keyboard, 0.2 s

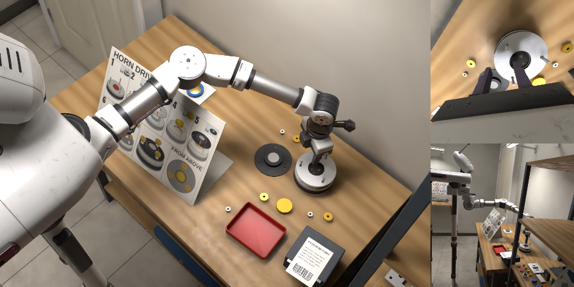R 261 1308 766, 0 100 2, 30 1 -95, 46. Base. Camera 2195, -1 85 52, 100 1 0

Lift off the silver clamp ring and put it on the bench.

> f12 w1
